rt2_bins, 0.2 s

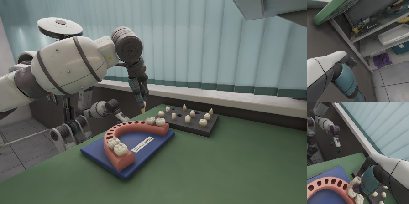R 687 -232 1241, 14 3 -99, -19 98 0, 10, tips 21 37 153, 23 80 155, 9 55 79. L 353 125 846, 0 0 -100, -100 0 0, 119, tips 21 14 152, 30 -130 154, 6 -130 154. Base. Camera 933 -762 1423, -33 89 -30, 94 34 -4

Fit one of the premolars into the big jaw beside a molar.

0 127 125 127 128 129 132 255 128 128 128 128 128 128 128 128 128 128 128 128 128 128 128 0 128 128 128 128 128 128 128 128 128 128 128 128
